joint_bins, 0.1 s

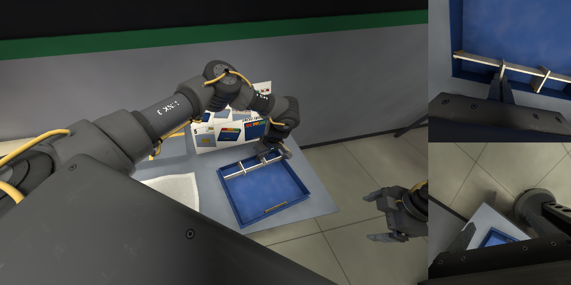R joints 105 58 -119 126 -72 -3 65, 401 -375 165, 0 0 -100, -100 0 0, 110. L joints 86 -9 -116 65 -65 6 33, 540 -23 66, 2 0 -100, -72 69 -1, 3. Torso joints 796. Base. Head 25 54. Camera 117 31 682, 53 25 -81, 42 -91 0

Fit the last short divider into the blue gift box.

128 128 128 128 128 128 128 255 126 127 127 125 129 128 126 0 128 128 128 128 128 128
